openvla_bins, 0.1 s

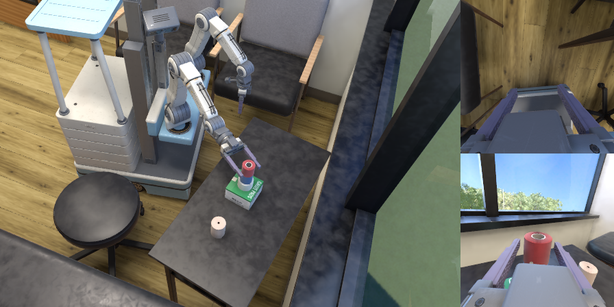R 70 61 1427, 54 72 -44, -84 40 -38, 68. L 56 -252 2015, -7 61 79, -14 78 -61, 80. Camera 2077, 7 -61 -79

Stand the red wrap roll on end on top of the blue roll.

128 128 128 128 128 128 255 128 128 128 128 128 128 255
